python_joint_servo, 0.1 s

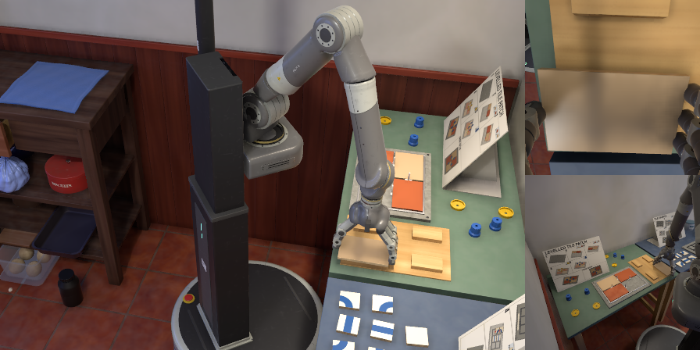R joints 61 31 -6 129 3 23 -44, 223 -375 42, 0 -1 -100, 80 -59 1, 142, tips 0 -84 177, 30 82 179, 0 82 179, -30 82 179. Torso joints 824. Base. Camera -595 -1475 1390, 31 71 -63, 92 -40 1
arm.servo_j([1.060, 0.534, -0.110, 2.252, 0.060, 0.406, -0.773])
arm.gripper.move(0.142)
arm.move_thumb(0.000, -0.084, 0.177)
arm.move_index(0.030, 0.082, 0.179)
arm.move_middle(0.000, 0.082, 0.179)
arm.move_ring(-0.030, 0.082, 0.179)
torso.move(0.824)
base.move(0.000, 0.000, 0.000)

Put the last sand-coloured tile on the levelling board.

arm.servo_j([1.046, 0.466, -0.120, 2.260, 0.021, 0.478, -0.794])
arm.gripper.move(0.128)
arm.move_thumb(0.000, -0.055, 0.181)
arm.move_index(0.030, 0.067, 0.182)
arm.move_middle(0.000, 0.067, 0.182)
arm.move_ring(-0.030, 0.067, 0.182)
